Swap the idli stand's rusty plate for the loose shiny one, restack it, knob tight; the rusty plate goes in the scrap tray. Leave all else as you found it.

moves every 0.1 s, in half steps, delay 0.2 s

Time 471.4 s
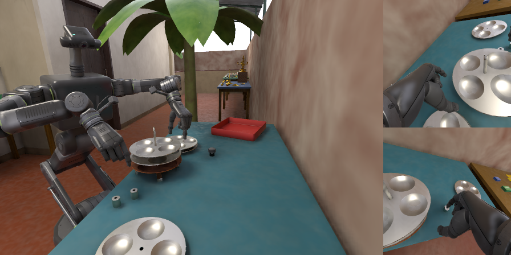C517 R441572408518597518571500429039t515510624i515584626m506543574r490541566l479539559e341539392 L484569455485598486431500573056t515501625i515405626m506456574r490459566l479461559e473525560

R503482538495504504500t500491500i500509500
R501488522
R500494510
hold
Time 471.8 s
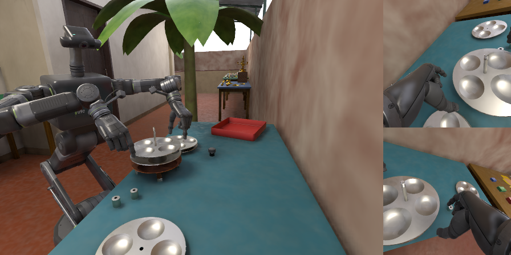C517 R442568416516598514568500427052t515501624i515593626m506543574r490541566l479539559e347537393 L484569455485598486431500573056t515501625i515405626m506456574r490459566l479461559e473525560

hold
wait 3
R497500500
hold
hold
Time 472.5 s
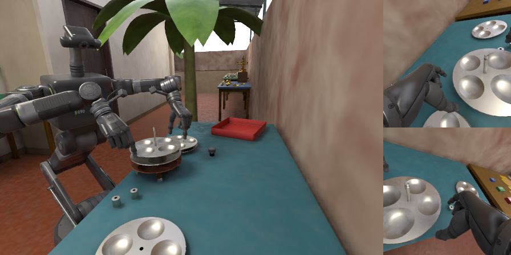C517 R442568416516598514568500427056t515499624i515595626m506543574r490541566l479539559e347537393 L484569455485598486431500573056t515501625i515405626m506456574r490459566l479461559e473525560

hold
R501510504 L497508500
R505520506t500501500i500499500 L493520498t500499500i500501500
R508526511501500502500t500502500i500501500 L490526493i501500500
R512520513i500501500m500500499r500500499 L487522490i500501500
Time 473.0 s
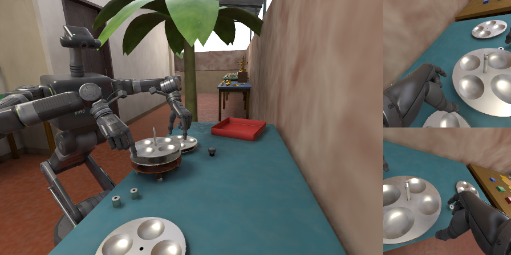C517 R442571416515598514568500427056t515499624i515595626m506543574r490541566l479539559e347538394 L483571455485598486431500573056t515501625i515405626m506456574r490459566l479461559e473526559

R514512515500500500500t500503500i500497500m500500501r500500501 L486512488
R512504513t500504500i500497500 L484506489m500500499r500500499
R510500513i500497499m500500501r500500501 L486500491t500496500i500503500m500500501r500501500
R508496511i500497499 L487496492
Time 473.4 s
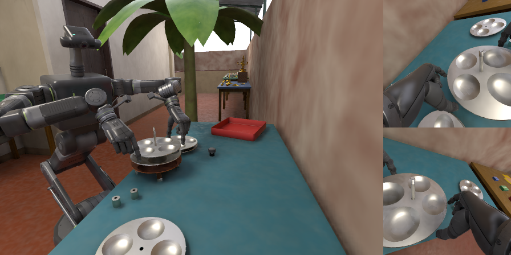C517 R445574419515598515568500427051t515502624i515593626m506543574r490540566l479539559e350539395 L481574452485598486431500573054t515500625i515406626m506456574r490459566l479461559e473527557

R506480508i500497500 L491480494i500504500m500500501r500500501
R504460505t503503500i501499500m500500499r500500499 L492458496t502499500i501501500e500478493
R501430504i501499501m500500498l500500499 L493430498498502501500m500500499r500500499e498464494
R499408506r500500498 L494408499i502502500m500500498l500500499e496456495
